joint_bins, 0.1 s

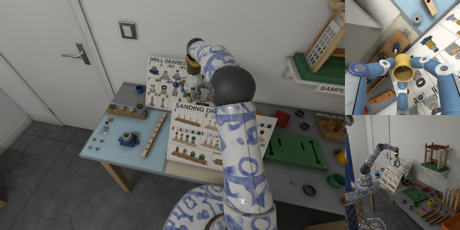R joints -22 45 -4 66 3 69 5, 605 199 200, 1 0 -100, 97 24 1, 29, tips 0 -21 146, 20 12 146, -20 11 146. Torso joints 581. Base. Camera 14 166 780, 61 13 -78, 20 -98 0

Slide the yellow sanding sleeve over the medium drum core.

135 124 127 138 129 123 121 25 128 128 128 128 128 128 128 128 128 128 128 128 128
